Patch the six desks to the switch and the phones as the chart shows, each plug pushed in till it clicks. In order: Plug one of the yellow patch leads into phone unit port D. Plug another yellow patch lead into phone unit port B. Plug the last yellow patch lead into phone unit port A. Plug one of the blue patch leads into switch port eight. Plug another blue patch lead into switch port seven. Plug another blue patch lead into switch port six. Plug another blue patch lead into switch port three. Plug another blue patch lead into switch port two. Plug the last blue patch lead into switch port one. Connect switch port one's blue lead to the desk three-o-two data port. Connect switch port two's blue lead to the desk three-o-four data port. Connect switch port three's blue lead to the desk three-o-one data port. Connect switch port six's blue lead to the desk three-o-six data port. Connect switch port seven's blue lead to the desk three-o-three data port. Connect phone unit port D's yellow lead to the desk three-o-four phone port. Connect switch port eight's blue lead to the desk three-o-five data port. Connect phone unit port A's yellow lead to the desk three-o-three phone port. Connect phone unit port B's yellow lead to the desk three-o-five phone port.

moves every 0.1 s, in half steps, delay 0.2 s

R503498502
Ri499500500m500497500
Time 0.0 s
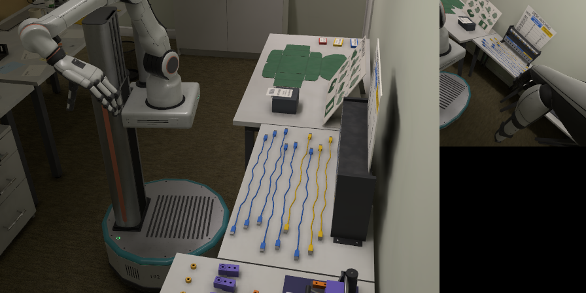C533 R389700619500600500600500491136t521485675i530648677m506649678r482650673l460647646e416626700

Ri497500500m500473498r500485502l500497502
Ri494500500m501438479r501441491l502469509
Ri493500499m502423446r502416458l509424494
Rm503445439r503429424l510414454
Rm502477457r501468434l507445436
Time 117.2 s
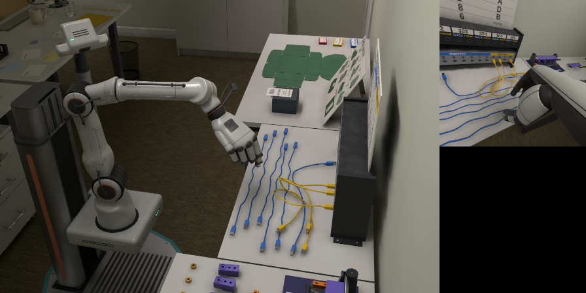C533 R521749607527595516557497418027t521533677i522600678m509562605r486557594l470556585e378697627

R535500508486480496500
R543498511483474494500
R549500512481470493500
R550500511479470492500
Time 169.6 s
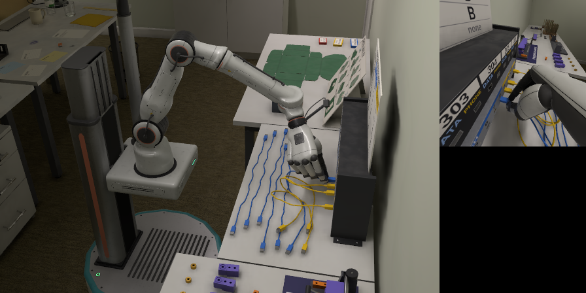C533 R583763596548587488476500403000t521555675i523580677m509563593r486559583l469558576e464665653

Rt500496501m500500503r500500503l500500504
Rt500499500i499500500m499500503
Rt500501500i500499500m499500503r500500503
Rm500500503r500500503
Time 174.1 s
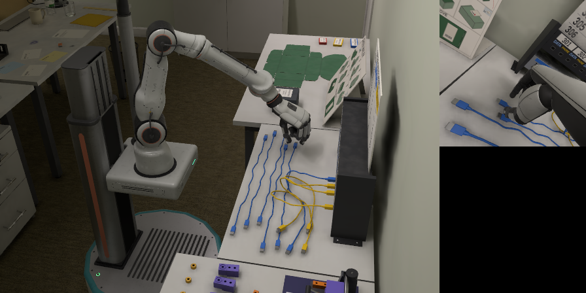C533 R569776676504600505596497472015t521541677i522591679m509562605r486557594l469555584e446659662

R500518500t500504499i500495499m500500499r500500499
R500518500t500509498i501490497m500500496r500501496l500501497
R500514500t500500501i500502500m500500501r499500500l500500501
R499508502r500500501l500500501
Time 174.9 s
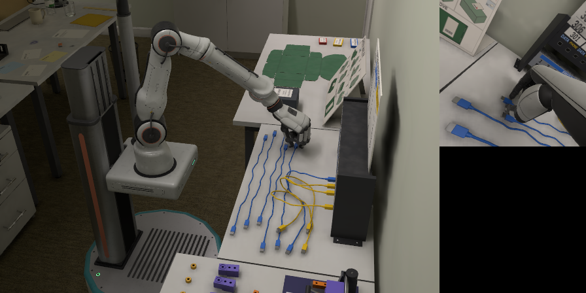C533 R570781677504600505596497472006t521548676i522589678m509562606r486557593l470556584e450660663

Rt500502501i500495500
Rt500502501
Rt500503500i500495500
Rt500504500i501495500
Rt500504500i501495500
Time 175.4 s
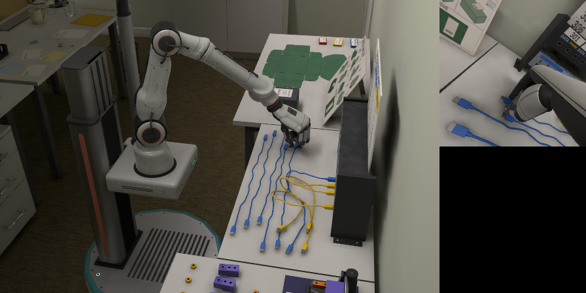C533 R570781677504600505596497473004t521549677i522585678m509562606r486557593l470556584e450660663

Rt500501500i500499500
Rt501507498i501493498m500500498r500500499l501500499
Rt501514495i502486494m500499495r500500496l501500496
Rt502520493i503480492
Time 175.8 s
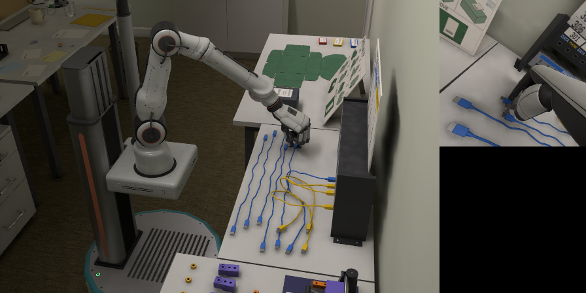C533 R570781677504600505596498472002t521549677i523582679m509562606r486557593l470556584e450660663

Rt502520493i503482493m500500495r500500496l501501496
Rm500500495r500500496l501501496
Rr500500496
Rm500500496r500501496l500501497
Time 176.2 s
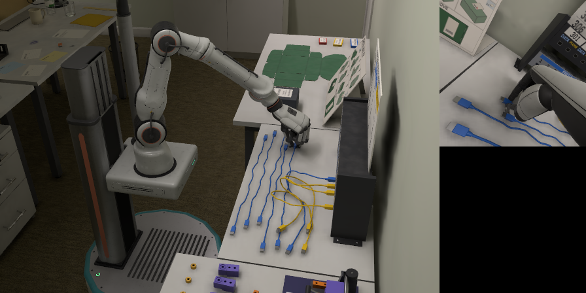C533 R570781677504600505596498472000t521550676i523579677m509562600r486557589l470556580e450660663

Rm500500496r500501496l500501497
R499502497
R499494497m500500496r499501496l500501497
R499480497
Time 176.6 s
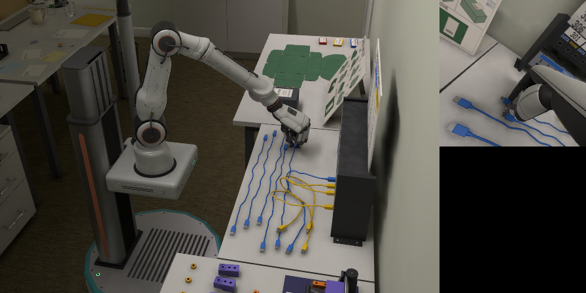C533 R570781677504600505596498472000t521550676i523580677m509562595r486558584l470558576e450660663

R495460497501504498500m500501496r499502498l500501498
R487448494501510498500
R474442488501522498500m500501497r500502499l500501499
R461442483501532498500
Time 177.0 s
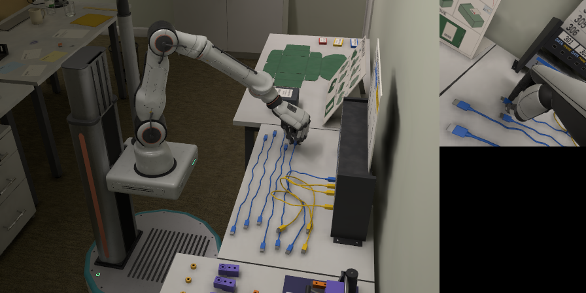C533 R569775676505600505595497470000t521551676i523580678m509563591r486559581l469559573e447659662

R455444481501536498500
R457446478503536499500
R461456473503536499500
R462464466502536501500
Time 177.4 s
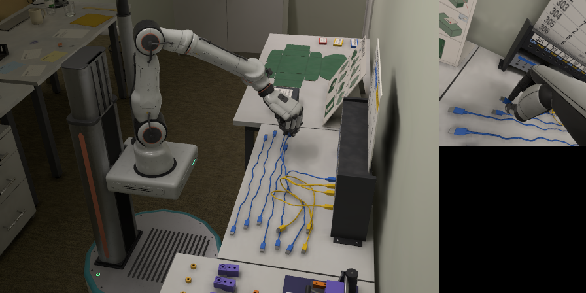C533 R561763673508600505586496449000t521551676i523580678m509564589r486560580l469560572e435657661

R464472460502538501500
R467478455500538500500
R468486449500536500500
R472492444500536500500
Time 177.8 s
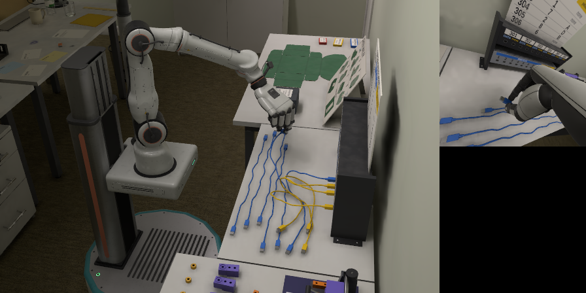C533 R554756665511599505568496427000t521551676i523580678m509564589r486560580l469560572e427657659

R474496441503538499500
R475500439503538499500
R476502437500538500500
R474502436500538500500
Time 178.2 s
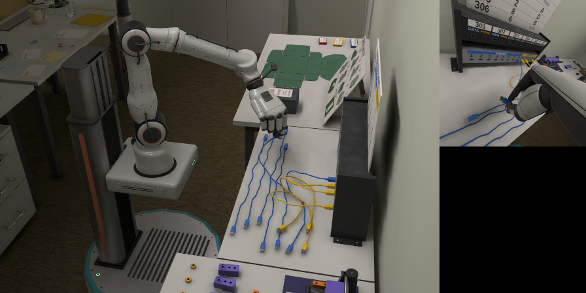C533 R548754653514599504545497411000t521551676i523580678m509564589r486560580l469560572e424657658

R479502437500538500500
R487504435500538500500
R503508431501536498500
R519512425501536498500t503520493i503483494
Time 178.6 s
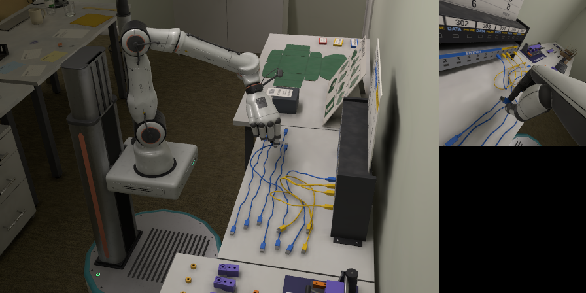C533 R543754640516599501519498402000t521551676i523580678m509564589r486560580l469560572e425657658

R540518421500536500500
R561522423500534500500
R575526427500528500500
R577526435499522497500
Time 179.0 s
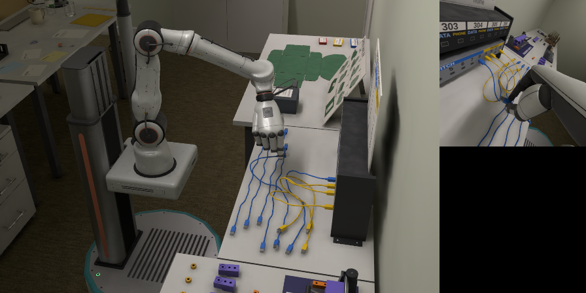C533 R549757624517599499493500400000t521551676i523580678m509564589r486560580l469560572e437657659

R563520450499516497500
R546512465499510497500
R522506483
R506502494498502499500
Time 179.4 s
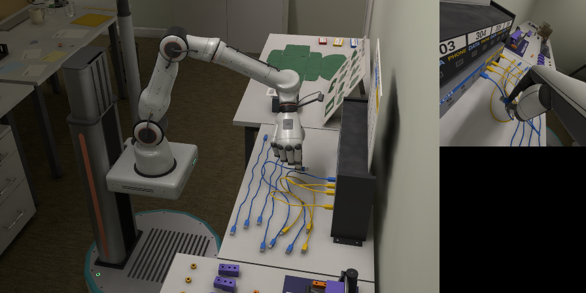C533 R564762611516599497477501403000t521551676i523580678m509564589r486560580l469560572e458662656

hold
hold
R513498499498500499500
R529496495
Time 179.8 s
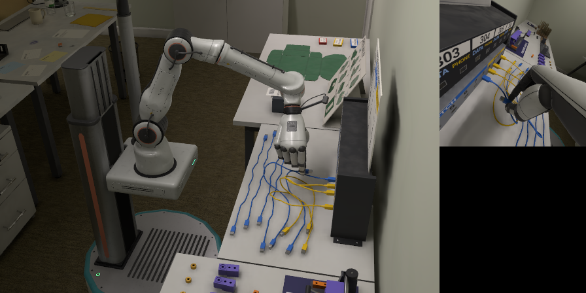C533 R566762610517599496476500403000t521551676i523580678m509564589r486560580l469560572e462664655

R547498490498502499500
R557496484t502519494i503481493
R551496487501502498500
R534496491501502498500
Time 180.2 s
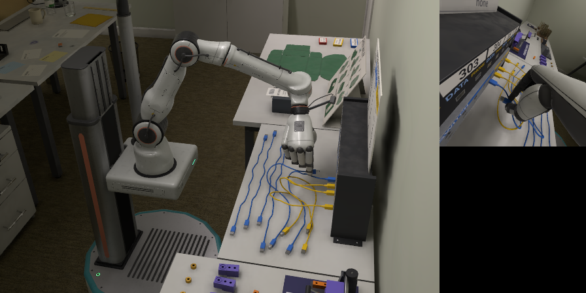C533 R574762608517598495475499403000t521551676i523580678m509564589r486560580l469560572e467666655

R515498495
R504498498
hold
hold
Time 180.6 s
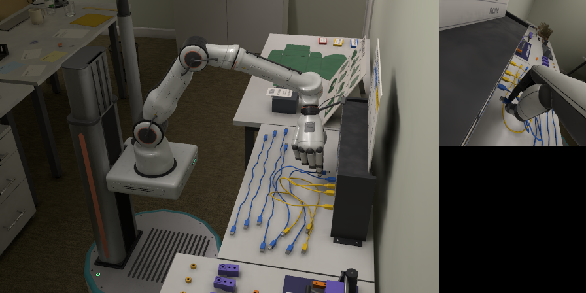C533 R580762606517598495474500404000t521551676i523580678m509564589r486560580l469560572e475670654

hold
R507498497
R516498494
R519500493
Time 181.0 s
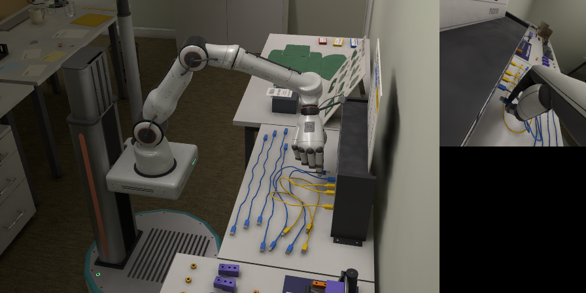C533 R581762606518598495474500403000t521551676i523580678m509564589r486560580l469560572e475670654

R516500494
R513498494
R509498496
R508496498
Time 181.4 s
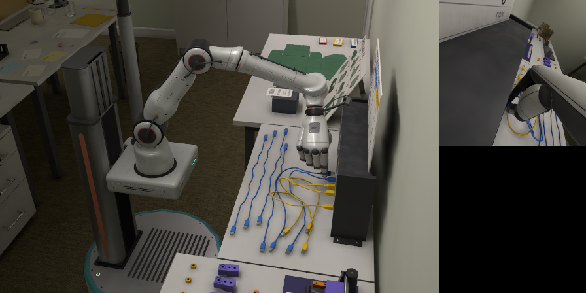C533 R585762605517598495474500403000t521551676i523580678m509564589r486560580l469560572e478673653

R506498499
hold
R501498498
hold
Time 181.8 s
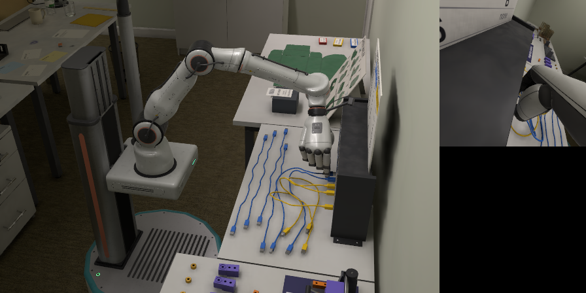C533 R587762604517598495474500404000t521551676i523580678m509564589r486560580l469560572e480674653

hold
R503498499
R506498499
R508498498
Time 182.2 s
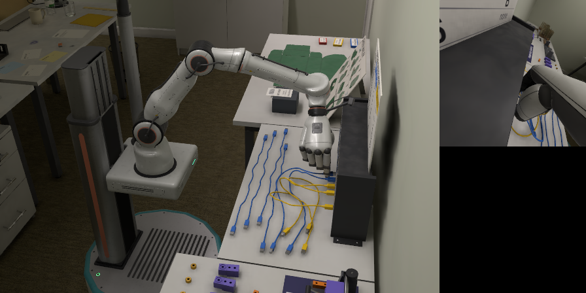C533 R587762604517598495474500404000t520551676i523580678m509564589r486560580l469560572e480674653

R508498498
hold
hold
hold
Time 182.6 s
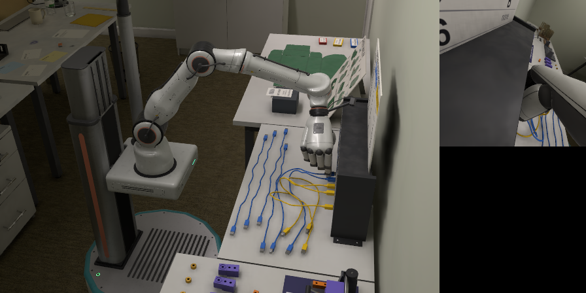C533 R588762604517598495474500404000t519551676i523580678m509564589r486560580l469560572e481675653

hold
R500498500500498500500t504514496i502486495
Rt502505499i501495499
Rt500499500i500501500
Ri500501500
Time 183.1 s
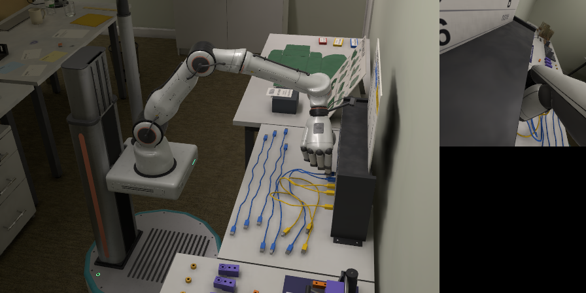C533 R588762604517598495474500403000t520551676i523580678m509564589r486560580l469560572e481675653

Rt500498500i500502500
Rt500498500i500502500
Rt500498500i499503500
Ri499503500
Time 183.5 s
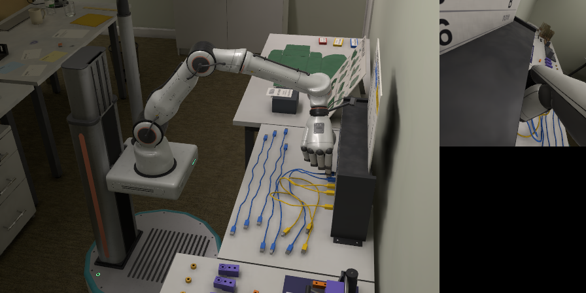C533 R588762604517598495474500403003t519549676i523582678m509564589r486560580l469560572e481675653

Ri499504500
hold
hold
R494498498499500494500
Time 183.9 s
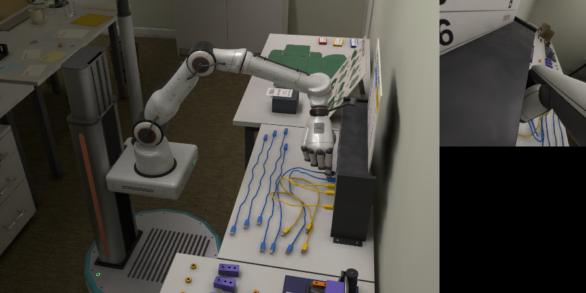C533 R588762604517598495474500403005t519547676i522583677m509564589r486560580l469560572e481675653

R490500501496500488500i499504501
R483502504494500480500
R479504503493498474500
R476504504492498471500r501500500l499500500
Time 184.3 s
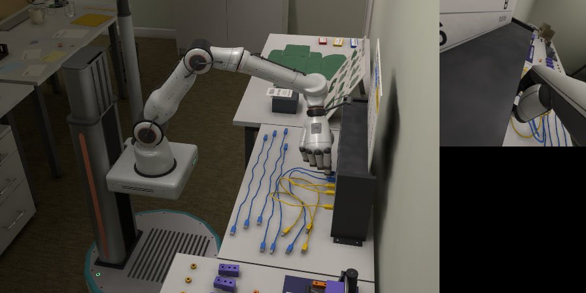C533 R587762604523597493475499403006t519547676i522584677m509564589r486560580l469560572e478673653

R478504505494498472500t502502501i500500501m499498517r501497514l501496512
R482502505495498478500t502504500i500495500
R489500502498498485500t502505500i501494500r499498511
R494500501498500492500t501506500i501493500m500501504
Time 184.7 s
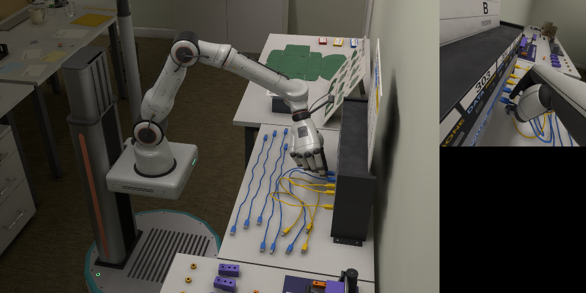C533 R584763605542590489476499403005t520548677i522587679m509561597r487558587l469556579e467666655

Ri501494500
Rt500504500i501494500
Ri500495498
R500498500t501508497i501491496m500500496r500500497l501500498
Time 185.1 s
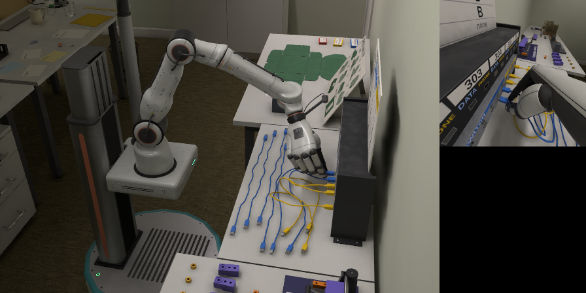C533 R584763605547587488477499403000t521553677i523580679m509562606r486557594l469556584e464665656

Rt502516495i503483494r500500496l501501496
Rt502517494i503482494m500500495r500500496
Rt501518494i503481494m500500495r500500496l501501496
Rt502520493i504479492r500500496l501501497
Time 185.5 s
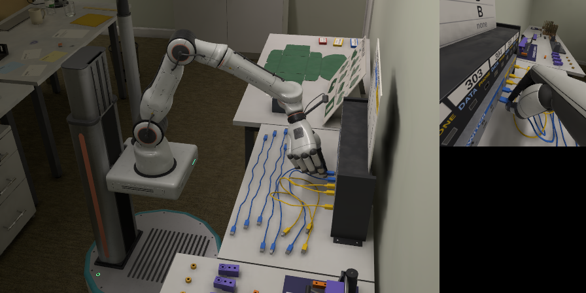C533 R584763605547588488476499403000t521554677i523578678m509562602r486557590l470556581e464665656

Rt502521493i504478492m500500496r500501496l501501497
R501496498m500500496r500501496l500501497
R506496499m500500496r500501496l500501497
R510496499t502522492m500500496r500501496l500501497
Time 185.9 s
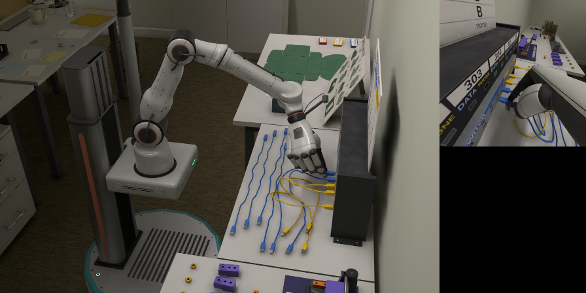C533 R584763605547588488476499403000t522555677i524577679m509562597r486558586l470558577e464665656

R513498499m500500496r499501496l500501497
R514498500
R519496500m500501497r499502498
R521496501
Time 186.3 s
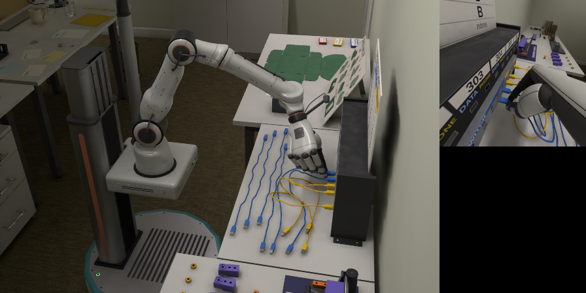C533 R584763605546588488476499403000t520555677i523577679m509562592r486559581l469559573e465665655

R521498501
hold
hold
R514498500
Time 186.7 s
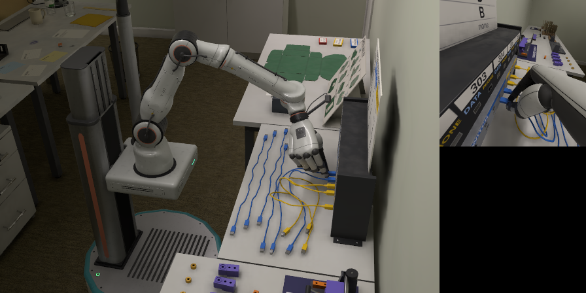C533 R585763605546588488475499403000t520556676i523578679m509563590r485560580l469559573e466666655

hold
R510498499
R502498501
R497498501t503518494i503480492m500500501r500501500
Rt502508497i502491496m500498504r500498503l501498505
Rt501497499i500503498m500500508r500498509l502496507
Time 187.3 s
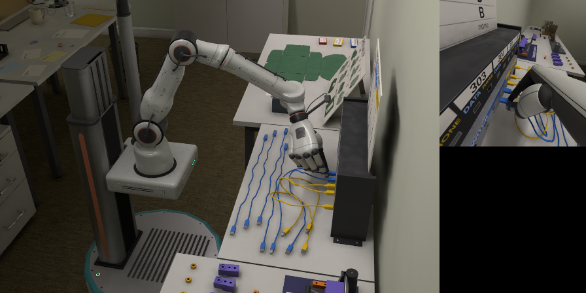C533 R585763605547588488476499403000t521555676i523578679m509563589r485560580l469559573e466666655

Rt500493500i499507499m500499509r500497512l501498506
Rt501492501i499508500l500499503
Ri499507501m500500503r500500506l500500502
Rt500498500i499503500m500500503l500500502
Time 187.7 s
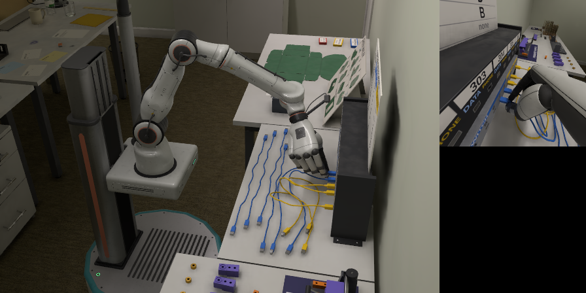C533 R585763605547588488476499403000t521551676i523582677m509562599r486557590l470556580e466665655

Ri499500500m500500503l501500502
Ri500499500m500500503l501500503
Rm500500503
hold
